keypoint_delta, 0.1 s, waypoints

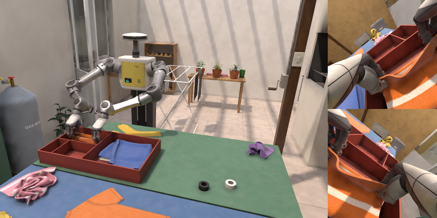R -602 726 1421, -3 100 -8, -29 -9 -95, 5, tips 17 39 134, 20 60 136, 6 60 136, -12 54 132. L -431 726 1368, -2 100 -8, 29 8 95, 3, tips 17 -39 134, 23 -58 136, 5 -60 137, -12 -52 132. Base. Camera 1595, 1 34 94, 100 -2 0

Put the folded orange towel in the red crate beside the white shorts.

R495514487501499502504501511t503531486i502479491m500489495r500499500 L497514486501500504504502512t504466484i498520491m500514493r500500500 B500499500
